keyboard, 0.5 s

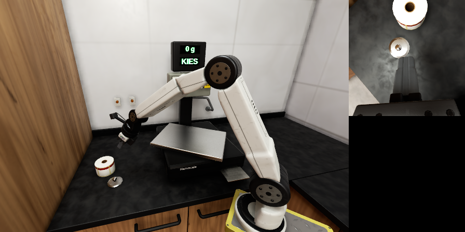R -236 380 574, -53 82 20, 35 0 94, 0. Camera 573, 0 39 92, 100 0 0

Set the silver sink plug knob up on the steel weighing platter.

> a16 f55 s11 q1 z65
